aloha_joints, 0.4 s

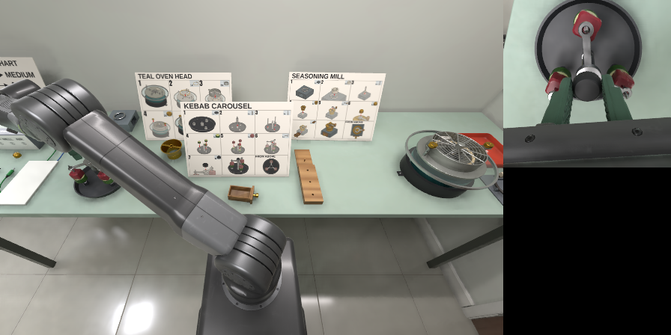R joints -64 66 31 0 83 -57, 439 623 1023, 0 0 -100, 86 50 0, 31. Torso joints 540. Base. Head 0 50. Camera -92 4 1577, 64 0 -77, 0 -100 0
[-1.111, 1.148, 0.545, 0.006, 1.445, -0.988, 0.28, 0.540, 0.000, 0.000, 0.000, -0.001, 0.873]

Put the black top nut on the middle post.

[-1.102, 1.148, 0.577, 0.006, 1.414, -0.997, 0.23, 0.540, 0.000, 0.000, 0.000, -0.002, 0.873]
